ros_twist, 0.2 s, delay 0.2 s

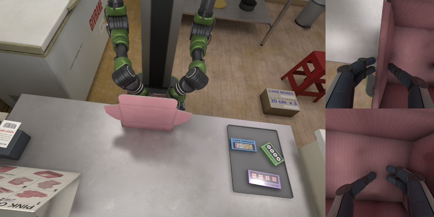R 516 -45 799, 21 -2 -98, 23 -97 7, 21, tips 0 -16 143, 12 22 147, -12 22 145. L 498 121 816, 14 1 -99, 5 -100 0, 26, tips 0 26 145, 12 -18 146, -12 -17 146. Base. Camera 984 46 1624, -52 2 -85, -9 99 8

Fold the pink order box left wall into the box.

right_twist: {linear: {x: 0.000, y: 0.000, z: 0.000}, angular: {x: 0.00, y: 0.00, z: 0.00}}
right_gripper: {position: 0.028}
right_thumb: {thumb_x: 0.000, thumb_y: 0.000, thumb_z: 0.000}
right_index: {index_x: 0.000, index_y: 0.000, index_z: 0.000}
right_middle: {middle_x: 0.000, middle_y: 0.000, middle_z: 0.000}
left_twist: {linear: {x: 0.003, y: -0.001, z: 0.012}, angular: {x: 0.00, y: 0.00, z: 0.00}}
left_gripper: {position: 0.006}
left_thumb: {thumb_x: 0.000, thumb_y: -0.011, thumb_z: -0.002}
left_index: {index_x: 0.000, index_y: 0.015, index_z: -0.004}
left_middle: {middle_x: 0.000, middle_y: 0.009, middle_z: -0.003}
cmd_vel: {linear: {x: 0.000, y: 0.000}, angular: {z: 0.00}}
